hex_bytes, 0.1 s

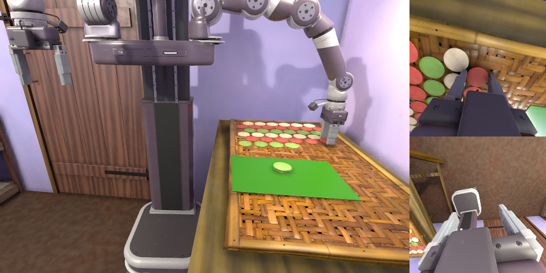R -412 75 584, 0 100 0, -100 0 2, 94. L 489 322 808, 0 100 0, -9 0 -100, 50. Base. Camera 377, 0 37 93, 100 -1 0

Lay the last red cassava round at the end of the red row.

8008008008008008000007FF7FF8007F4816800692800800800
